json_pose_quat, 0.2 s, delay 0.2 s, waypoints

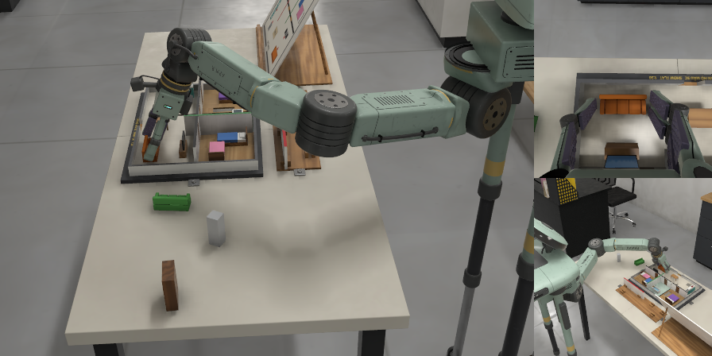R 886 -94 43, 42 0 -91, 1 -100 0, 82. Camera 661 1231 838, -1 -83 -56, -100 4 -3
{"arm": {"position": [0.886, -0.094, 0.043], "rotation": [0.000, -0.977, -0.003, -0.214], "gripper": 0.082}}

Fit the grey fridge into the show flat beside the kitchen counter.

{"arm": {"position": [0.881, -0.083, 0.076], "rotation": [0.002, -0.977, -0.004, -0.215]}}
